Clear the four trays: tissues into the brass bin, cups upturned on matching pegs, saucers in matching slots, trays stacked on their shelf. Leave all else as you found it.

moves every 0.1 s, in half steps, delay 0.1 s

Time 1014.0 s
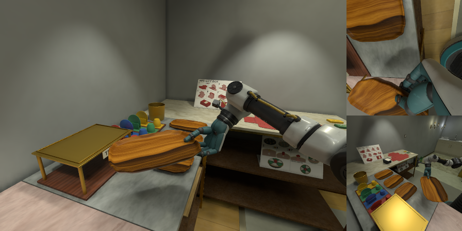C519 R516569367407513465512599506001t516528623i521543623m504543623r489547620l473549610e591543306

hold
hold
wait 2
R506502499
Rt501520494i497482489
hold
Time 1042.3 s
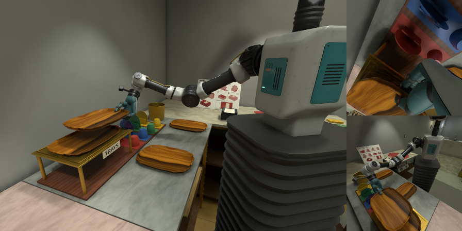C519 R432569441467510406502600510001t516525623i520541622m505541622r488548619l473549609e533546461

hold
R510494501
hold
hold
hold
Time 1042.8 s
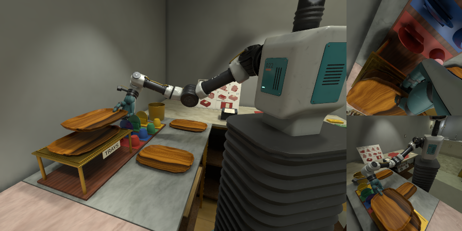C519 R432569440467510406501600510001t516525623i520541622m505541622r488548619l473549609e530546462

hold
hold
hold
R510506497500502502500
R509518495502502502500
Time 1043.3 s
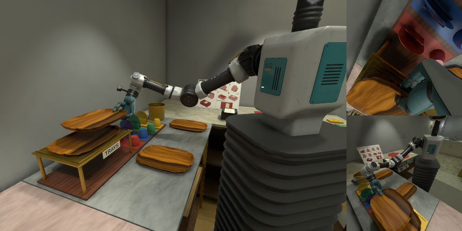C519 R431569440467510406501600510001t516525623i520541622m505541622r488548619l473549609e530546461

R509532495504500501500t501521495m501489492
R507538495504500500500
R509536495
R510526497
R510516499500502502500
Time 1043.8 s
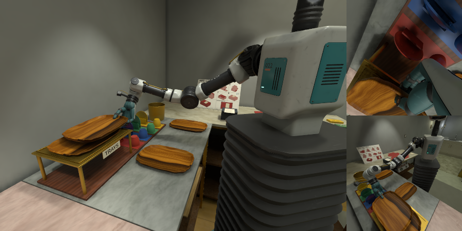C519 R431578439468513406502599513001t516525623i520541622m505541622r488548619l473549609e530548459

R508508499
hold
hold
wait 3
R510492497
R509492495
